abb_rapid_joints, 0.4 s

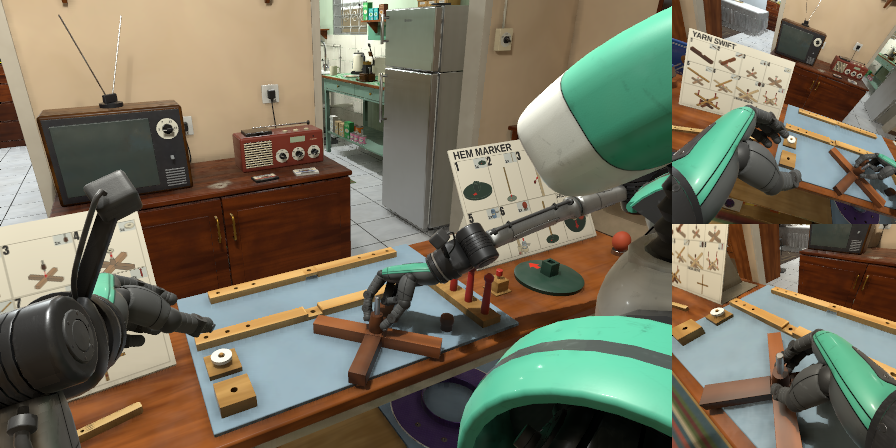R joints 94 75 -104 130 38 -31 98, 471 -119 56, 7 61 -79, 100 -6 4, 20, tips 15 29 124, 24 63 125, 6 66 125, -10 43 56, -22 42 51. L joints 29 42 27 125 84 -92 51, 442 262 285, 7 -79 -61, -100 -9 0, 48, tips 15 -15 124, 21 -78 125, 4 -78 125, -12 -79 122, -27 -81 109. Torso joints 188. Base. Camera 62 443 552, 61 -68 -40, -75 -66 -2
T_ROB_R: MoveAbsJ [94.2,74.6,-104.0,130.0,38.0,-30.6,97.8], vmax, fine, tool0;
T_ROB_R: g_MoveTo 20.0;
T_ROB_R: Set_thumb [15.1,29.5,124.2];
T_ROB_R: Set_index [23.8,63.5,125.2];
T_ROB_R: Set_middle [5.9,65.6,124.8];
T_ROB_R: Set_ring [-10.4,42.7,55.7];
T_ROB_R: Set_little [-21.9,41.7,51.0];
T_ROB_L: MoveAbsJ [28.8,42.4,27.1,124.6,84.4,-92.2,51.0], vmax, fine, tool0;
T_ROB_L: g_MoveTo 48.1;
T_ROB_L: Set_thumb [15.0,-15.2,124.4];
T_ROB_L: Set_index [21.0,-78.4,125.2];
T_ROB_L: Set_middle [4.1,-78.3,125.4];
T_ROB_L: Set_ring [-12.4,-78.7,121.6];
T_ROB_L: Set_little [-27.5,-80.7,109.3];
Set_torso [188.1];
Set_base [0.0,0.0,0.0];

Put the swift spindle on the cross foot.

T_ROB_R: MoveAbsJ [93.8,74.3,-104.0,129.6,37.4,-30.4,98.2], vmax, fine, tool0;
T_ROB_R: g_MoveTo 5.6;
T_ROB_R: Set_thumb [15.2,38.6,122.1];
T_ROB_R: Set_index [22.8,57.6,123.3];
T_ROB_R: Set_middle [6.5,61.8,122.6];
T_ROB_R: Set_ring [-10.7,42.8,55.4];
T_ROB_R: Set_little [-21.3,41.3,51.2];
T_ROB_L: MoveAbsJ [28.8,42.4,27.0,124.5,84.4,-92.2,51.1], vmax, fine, tool0;
T_ROB_L: g_MoveTo 47.9;
T_ROB_L: Set_thumb [15.2,-15.1,124.4];
T_ROB_L: Set_index [21.0,-77.9,125.3];
T_ROB_L: Set_middle [4.1,-78.4,124.9];
T_ROB_L: Set_ring [-12.5,-78.5,121.6];
Set_base [0.1,0.0,0.0];
